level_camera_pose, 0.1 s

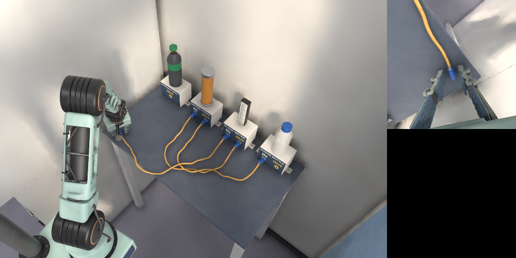R -321 1143 800, -14 95 28, -90 0 -44, 32. Base. Camera 1167, 0 82 58, 100 0 0
R420786450486595528410500456032 B500500500

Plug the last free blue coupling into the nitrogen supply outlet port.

R420786450486595528410500456022
